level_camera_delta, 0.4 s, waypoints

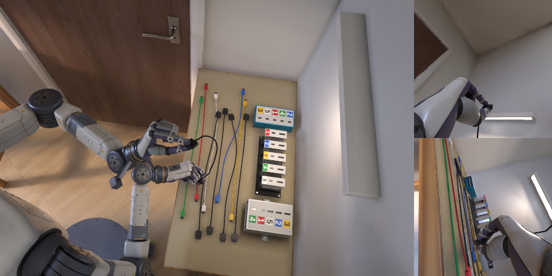R 17 1152 332, 68 65 -32, 69 -44 58, 4, tips 15 38 125, 23 56 125, 7 56 126, -10 41 57, -21 41 51. L -25 713 299, 97 -18 -18, 9 90 -42, 0, tips 16 -35 124, 17 -53 126, 7 -45 63, -10 -43 56, -22 -42 51. Base. Camera 2000, 4 91 40, 100 -4 0

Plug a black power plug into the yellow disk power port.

R509473499494500502496t503524490i498489495m499488494r500502499l500500500 L494504503506503502500t502479492i503522490m500500500r500501500l500500500 B500500500
